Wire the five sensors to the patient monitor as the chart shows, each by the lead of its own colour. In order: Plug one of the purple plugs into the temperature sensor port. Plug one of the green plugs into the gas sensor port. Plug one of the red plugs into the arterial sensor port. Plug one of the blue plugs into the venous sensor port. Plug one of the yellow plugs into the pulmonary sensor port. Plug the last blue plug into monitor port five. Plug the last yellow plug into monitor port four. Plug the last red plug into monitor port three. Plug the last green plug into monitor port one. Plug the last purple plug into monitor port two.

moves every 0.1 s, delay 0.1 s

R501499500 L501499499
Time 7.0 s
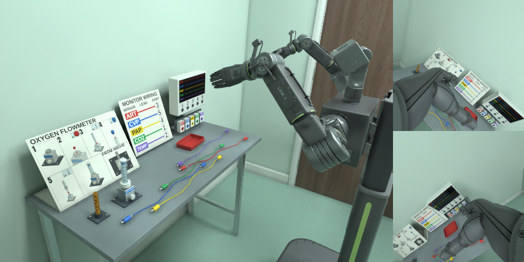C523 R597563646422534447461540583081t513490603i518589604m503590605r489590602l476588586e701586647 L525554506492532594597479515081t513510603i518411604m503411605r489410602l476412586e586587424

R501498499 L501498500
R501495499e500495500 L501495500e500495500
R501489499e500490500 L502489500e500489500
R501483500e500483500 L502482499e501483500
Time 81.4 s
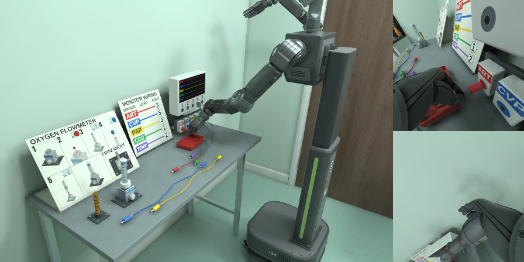C523 R581505738422534447461540583081t513490603i518589604m503590605r489590602l476588586e685527738 L491672647463588530558497581000t512466605i514457606m505463562r492466555l482467550e557607592

L499499500t501486494i502514494m500500498r500500498l500500499
L498500500t503476490i504523489m500500497l500500498
L498500501t503474489i504525487r500500497l501500498
L497499501m500500497l501500498
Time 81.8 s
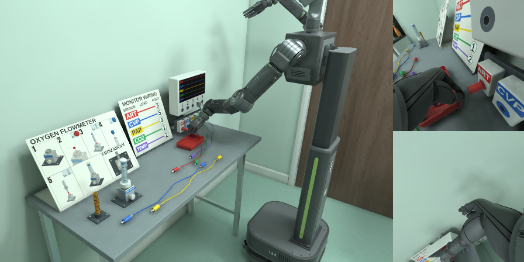C523 R581505738422534447461540583081t513490603i518589604m503590605r489590602l476588586e685527738 L491672648463588530558497581000t511463605i515458605m505463560r492466554l482467549e557607593

L496499502t505475489r500500498l501500498
L495499503t506475489m500500497r500500498l500500498
L493500505r500500498l500500498
L492500506m500500497r500500498l500500498
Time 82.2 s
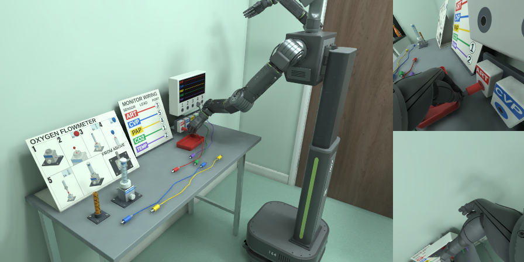C523 R581505738422534447461540583081t513490603i518589604m503590605r489590602l476588586e685527738 L490672648463588530558497581000t507462604i514459605m505463557r492466551l483467546e557606594

L491500508r500500498
L490499508t509476490m500500498r500500498l500499498
L489499509m500500498r499499498
L489499509m500500498
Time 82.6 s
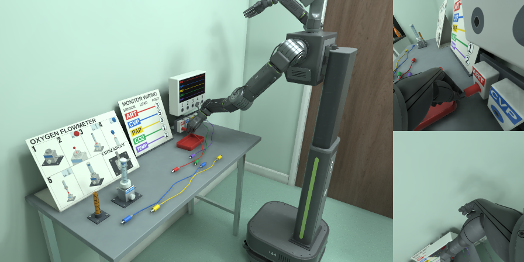C523 R581505737422534447461540583081t513490603i518589604m503590605r489590602l476588586e685527738 L488673649463588529558497582000t506458603i515461604m505461556r492466549l482467544e556605597

L490497510l500499499
L490497510m500501499r500499499
L491497510
L491497510r500499499l500499500
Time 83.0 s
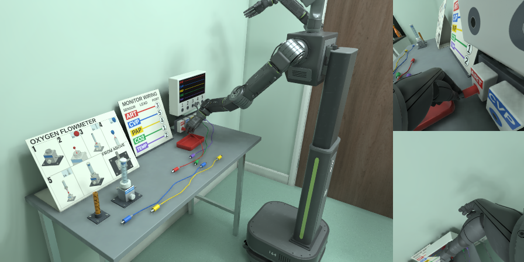C523 R582504737422534447461539583081t513490603i518589604m503590605r489590602l476588586e684527738 L487673649463588529557497582000t503457602i515461604m505459556r492465547l482465543e556604600

Lr500499500
L491497510
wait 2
Lt511484494i504518490m500501500
L492497509t510499500i501504497m500502502r500500502l500500501
L494497507t509517503i499488501m500504505r500502507l500501504
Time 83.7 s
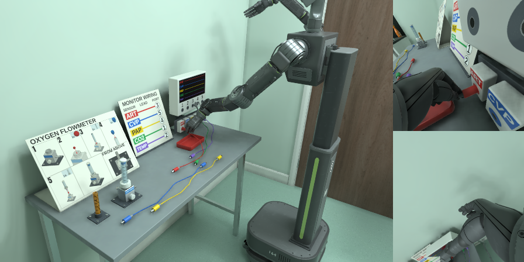C523 R582504737422534447461539583081t513490603i518589604m503590605r489590602l476588586e685527738 L487673649463589529557497582000t503456602i515461604m505459556r492464547l482465543e556604601

L495497505t508521503i498482501m500503504r500501505l501502504
L497498502t510527503i498481501l500501503
L502499500t516525503i499489500m500500501r500500502
L507499493t508510500i500497500l500500501
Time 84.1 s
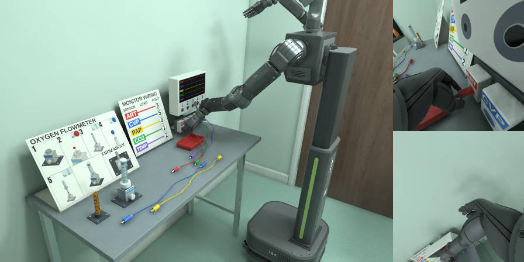C523 R580505738422534447461540583081t513490603i518589604m503590605r489590602l476588586e685527738 L485672651463588530558497581013t510477604i513442605m505462560r492465553l482466547e555604600

L510495489500502500500t502500500m500501501r500500502l500500501
L511491488500504500500t499496500l500500501
L512487487501507500500r500500501l500500501
L513482486501511500500m500501501
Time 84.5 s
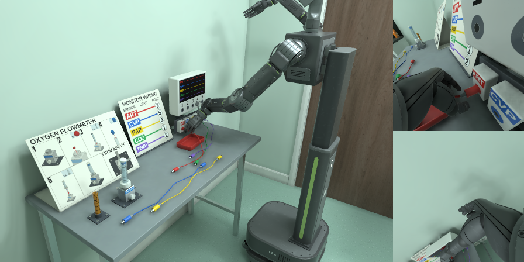C523 R581505738422534447461540583081t513490603i518589604m503590605r489590602l476588586e685527738 L488670648464588531560497580017t514481604i513441605m505462561r492466555l481466548e556606594

L514477483501516501500l501501502
L514476473502521501500l501501501e494492434
L514478461502527501500m500500501e493482422
L512486445502531501500e495470412
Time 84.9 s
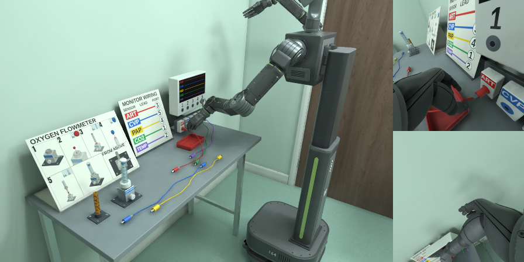C523 R581505738422534447461540583081t513490603i518589604m503590605r489590602l476588586e685527738 L493663642470587538574497567015t513480604i513441605m505463562r492466555l482467550e555606578

L510493432502534501500e498458409
L508499423503535501500e500447413
L507502419503535500500e501440424
L506503418503535500500
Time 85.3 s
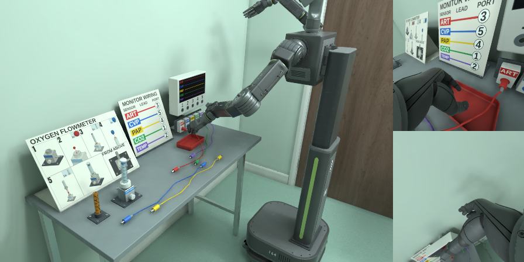C523 R581505738422534447461540583081t513490603i518589604m503590605r489590602l476588586e685527738 L496661621485586549594497535015t513480604i513441605m505463562r492466555l482467550e554595548

L506503418503535501500
L506503419503536501500
L507504419502536500500
L507505418501536500500
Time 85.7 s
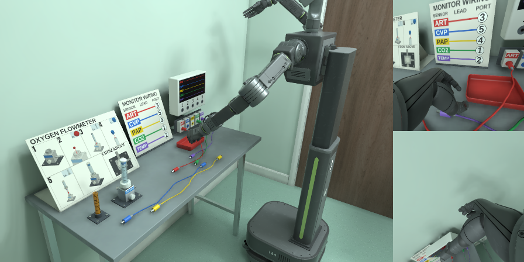C523 R581505738422534447461540583081t513490603i518589604m503590605r489590602l476588586e685527738 L498662594504584554600498495015t513480604i513441605m505463562r492466555l482467550e557577530

L508505417501535500500
L508505421502533501500
L507503430502530501500
L506502447502523500500
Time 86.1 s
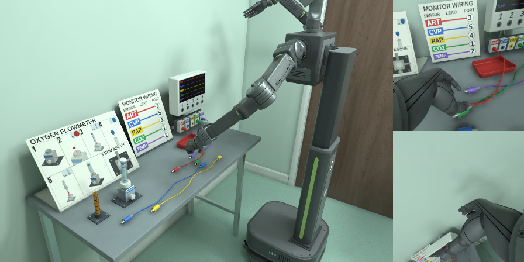C523 R581505738422534447461540583081t513490603i518589604m503590605r489590602l476588586e685527738 L500664567524584549590499457015t513480604i513441605m505463562r492466555l482467550e563578525

L505501464501517500500
L504500481501510500500
hold
hold
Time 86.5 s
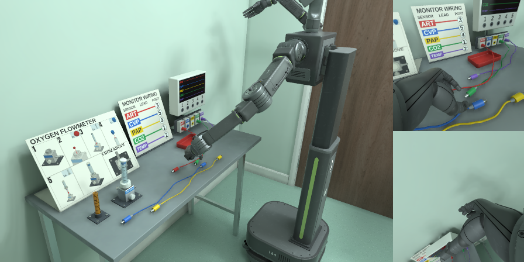C523 R580505738422534447461540583081t513490603i518589604m503590605r489590602l476588586e685527738 L501665555533583545580500441015t513480604i513441605m505463562r492466555l482467550e561584530

hold
hold
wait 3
L501499501
L502499501
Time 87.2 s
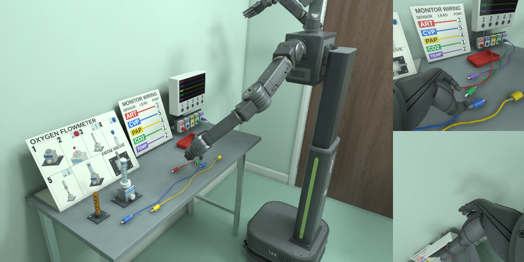C523 R580505738422534447461540583081t513490603i518589604m503590605r489590602l476588586e685527738 L502665555533583545580500440015t513480604i513441605m505463562r492466555l482467550e561584531

L502499501
hold
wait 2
L503502502
L505506504
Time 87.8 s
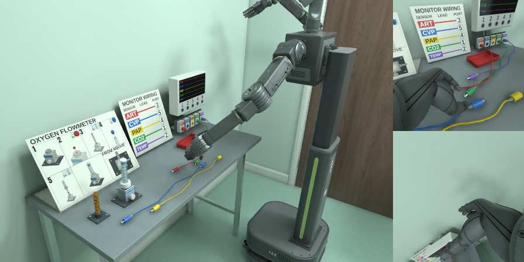C523 R580505738422534447461540583081t513490603i518589604m503590605r489590602l476588586e685527738 L502665555533583545580500440015t513480604i513441605m505463562r492466555l482467550e561584530

L509513508500499500500
L512519510
L513522512
L512523512500499500500
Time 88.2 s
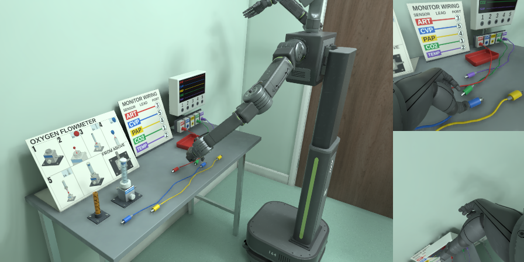C523 R580505738422534447461540583081t513490603i518589604m503590605r489590602l476588586e685527738 L504669557533583545580500441015t513480604i513441605m505463562r492466555l482467550e562586531

L509521510
L507518507
L505514504
L503511503
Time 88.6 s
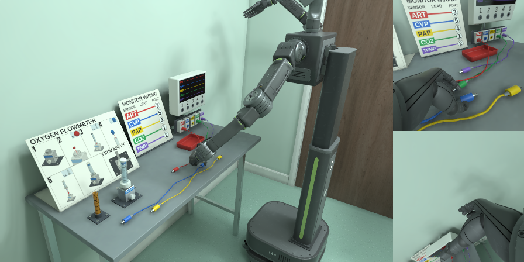C523 R580505738422534447461540583081t513490603i518589604m503590605r489590602l476588586e685527738 L507676561533583546581500441015t513480604i513441605m505463562r492466555l482467550e563591534

L502507501
L501504501
hold
Li499500500
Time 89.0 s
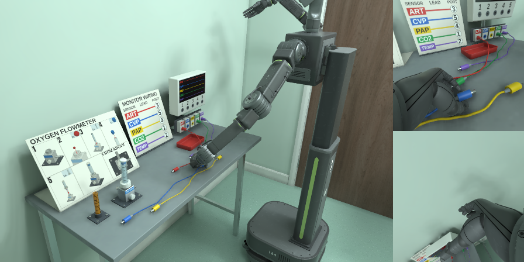C523 R580505738422534447461540583081t513490603i518589604m503590605r489590602l476588586e685527738 L508679561533583546581500441015t513480604i513442605m505463562r492466555l482467550e563594537

hold
hold
hold
hold
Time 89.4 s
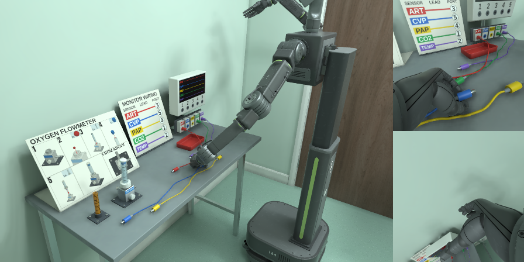C523 R580505738422534447461540583081t513490603i518589604m503590605r489590602l476588586e685527738 L508679561533583545581500441015t513480604i513442605m505463562r492466555l482467550e563594538

L502499500i500501500
L502498500t499496500i500505500
L502498501
Li500505500
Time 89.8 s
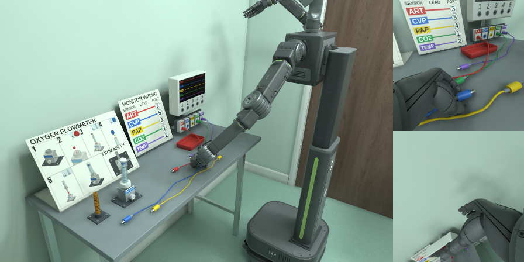C523 R580505738422534447461540583081t513490603i518589604m503590605r489590602l476588586e685527738 L508679562533583545581500441013t513479604i513443605m505463562r492466555l482467550e563594537

L502499501t500497500i500505500
L502499501i500505500
L502496501500499499500t500497500
L501492501500497499500i501504499
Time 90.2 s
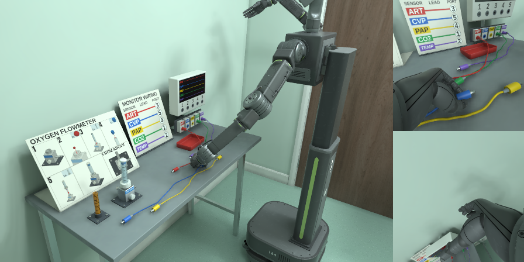C523 R580505738422534447461540583081t513490603i518589604m503590605r489590602l476588586e685527738 L508679562533583545581500441008t512476604i513448606m505463562r492466555l482467550e563593536

L501486503500494498500t501492498i502509497m500500498r500500498l500500499
L501481508500490497500t502486495i503514494m500500497l500500498
L500477520500485495500r500500497
L500477535501479494500t502485495i502514495m500500497l501500498
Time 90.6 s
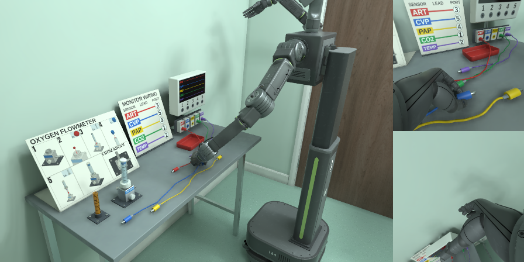C523 R580505738422534447461540583081t513490603i518589604m503590605r489590602l476588586e685527738 L508676563532582547584498446006t512475604i514451605m505463561r492466554l482467549e565589531

L500479551501474492500i501514495r500500498l501499498
L500481563502470491500m500500497r500500498
L501483570502468490500r500500498l500500498
L501483573502467490500
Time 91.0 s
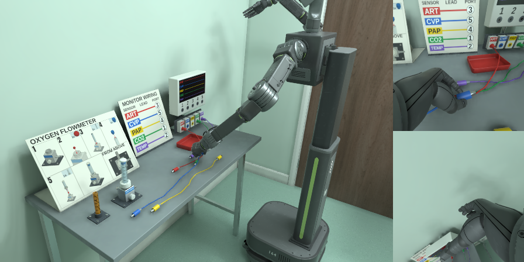C523 R581505737422534447461540583081t513490603i518589604m503590605r489590602l476588586e685527738 L507669578525580555595491471005t512475604i513451605m505463558r492466551l483466546e564579525

L500484571501467490500m500500498r500500498l500500498
L500484569501467490500
L500486569500467490500
L502489571500468490500t503485496m500500498r500499498l500499499
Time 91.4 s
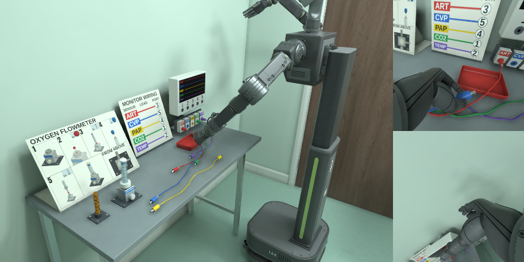C523 R580505738422534447461540583081t513490603i518589604m503590605r489590602l476588586e685527738 L506663603511576564598480508005t512475604i513451605m505463555r492466549l482466544e555576530

L502493572500468489500
L501497573500468489500
L500502573500468489500e496550570
L499506572500469490500e499545579
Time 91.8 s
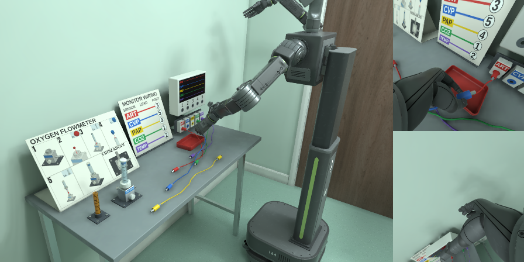C523 R581505738422534447461540583081t513490603i518589604m503590605r489590602l476588586e685527738 L506661627496575566585468542005t513475604i513451605m505463554r492465548l482465543e552589544

L497509565500471492500m500499499r499499499e501536579
L495512555500476493500
L492515541500482495500
L489517528500488497500
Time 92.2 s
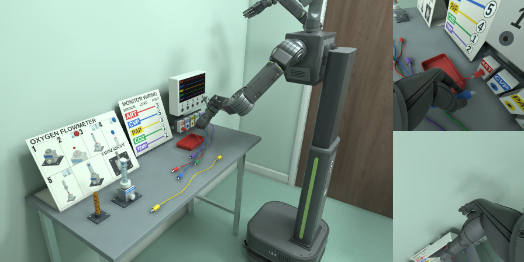C523 R581505738422534447461540583081t513490603i518589604m503590605r489590602l476588586e685527738 L504664649482576562562460567006t513475604i513451605m505462553r491464547l482465543e552602569

L488515517500493498500
L489512509500496499500
L491507505
L493504503
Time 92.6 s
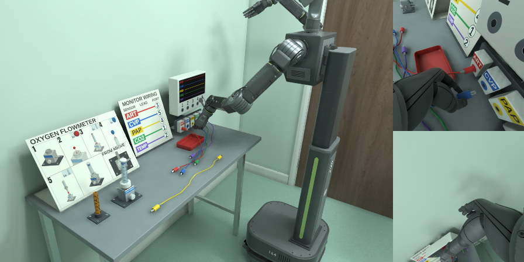C523 R581505738422534447461540583081t513490603i518589604m503590605r489590602l476588586e685527738 L501669657478577560553458573006t513475604i513451605m505462553r491464547l482465543e553604583

L495501502
L496500501
hold
hold
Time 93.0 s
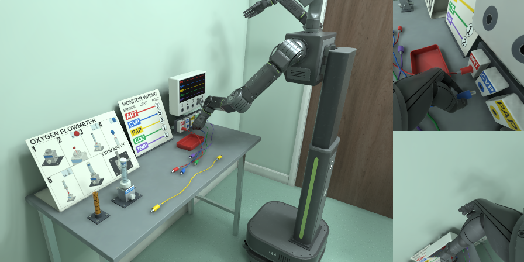C523 R581505738422534447461540583081t513490603i518589604m503590605r489590602l476588586e685527738 L498670659478577560552458574006t513475604i513451605m505462553r491464547l482465543e553604586

L500500499
hold
hold
L500499499
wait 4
L500500498
hold
hold
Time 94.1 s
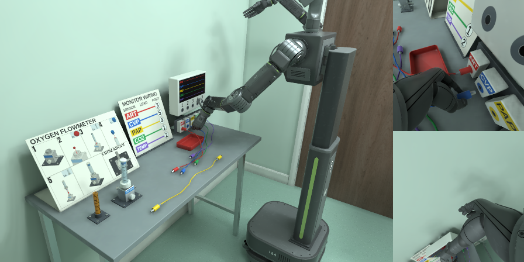C523 R581505738422534447461540583081t513490603i518589604m503590605r489590602l476588586e685527738 L497670659478577560552458574006t513475604i513451605m505462553r491464547l482465543e553604586

L501499498
hold
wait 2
L499499499
L497499500501499500500
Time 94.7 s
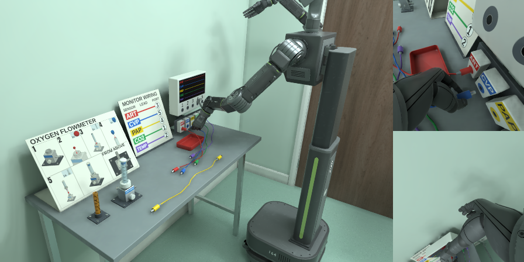C523 R581505738422534447461540583081t513490603i518589604m503590605r489590602l476588586e685527738 L498670658478577560552458574006t513475604i513451605m505462553r491464547l482465543e553604586

L495499501501498500500
L493499502
L493499503
L494499504500499501500
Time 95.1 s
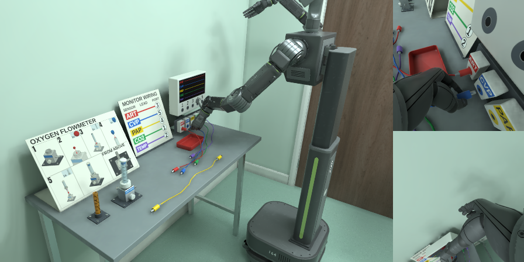C523 R581505738422534447461540583081t513490603i518589604m503590605r489590602l476588586e685527738 L496670659477577560551457575006t513475604i513451605m505462553r491464547l482465543e552604587

L495499503
L495499502
L497499501
L498499501
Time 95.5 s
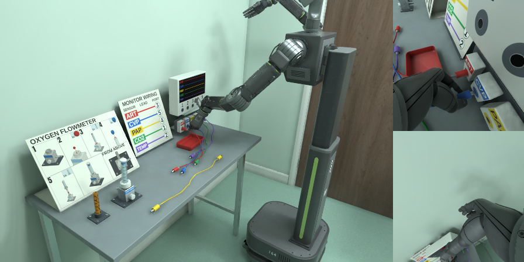C523 R581505738422534447461540583081t513490603i518589604m503590605r489590602l476588586e685527738 L494670660476577560551458575006t513475604i513451605m505462553r491464547l482465543e552604590

hold
hold
hold
L500499500t504478491i504520491
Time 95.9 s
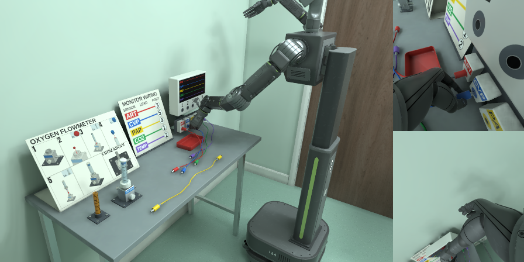C523 R581505738422534447461540583081t513490603i518589604m503590605r489590602l476588586e685527738 L493670660476577559551458575006t512474604i513451605m505462553r491464547l482465543e552603590

Lt505474489i505523489
L499498501t505473488i505524488
L499498502i505525488
L498498502
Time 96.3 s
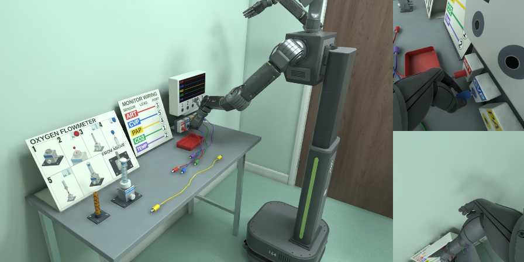C523 R581505738422534447461540583081t513490603i518589604m503590605r489590602l476588586e685527738 L493670661476577559551458575005t512473604i513450605m505462553r491464547l482465543e552603591

L497498503
L496498503
L495499504
L495499504
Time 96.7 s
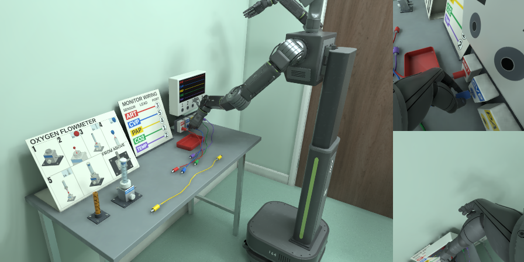C523 R581505738422534447461540583081t513490603i518589604m503590605r489590602l476588586e685527738 L493670661476577559551458575004t511472604i513450606m505462553r491464547l482465543e552603592

L496499504
hold
L496499503t507476490
hold
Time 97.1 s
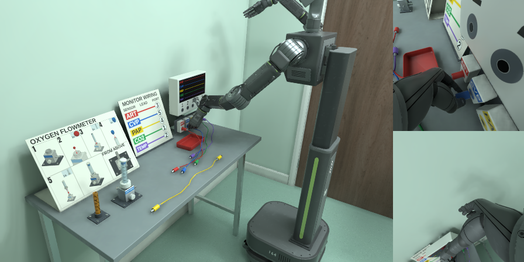C523 R581505738422534447461540583081t513490603i518589604m503590605r489590602l476588586e685527738 L492670662476577559551458575004t510472603i513449606m505462553r491464547l482465543e552603593

L497499503
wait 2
L498499503t506482493i504521491
L499499502t502494498i501507498
Lt500501500i500499500
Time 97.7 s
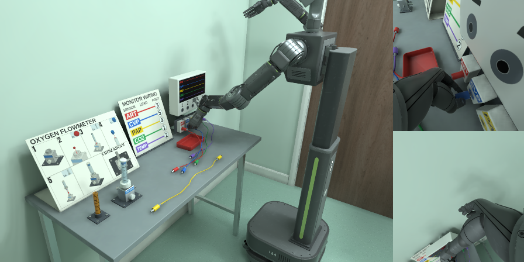C523 R581505738422534447461540583081t513490603i518589604m503590605r489590602l476588586e685527738 L492670662476577559551458575004t510472603i513449606m505462553r491464547l482465543e552603593

L500499501i500499500
Lt501502500i500499499
L503500498t501502500i500499499
L505500496500501499500t501505500i500495499m500500501r500501501l500500501
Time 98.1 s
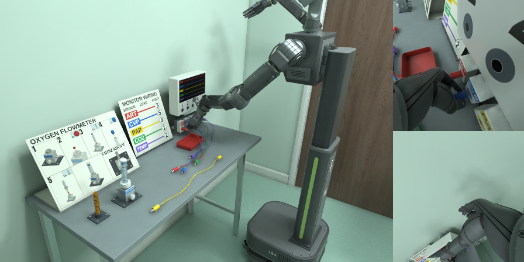C523 R580505738422534447461540583081t513490603i518589604m503590605r489590602l476588586e685527738 L491670663476577559551458575008t510474603i513446606m505462553r491464547l482465543e552603593

L508501495m500500502r500502503l500501503
L511502493499502498500t502503501i500497500m500500504r500501505e499500493
L513503492498503497500i500500501m500500505l501501504
L514504491498503497500m500500505r500500502l501501503
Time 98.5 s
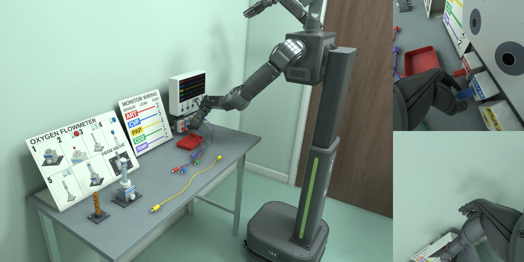C523 R581505738422534447461540583081t513490603i518589604m503590605r489590602l476588586e685527738 L494670661478577559551458575014t511479604i513442605m505462556r491466551l482466546e552603591

L514504491498503497500i500501500r500500502l500501503
L512503492m500501504
L509502494499502498500r500500502
Lr500500502
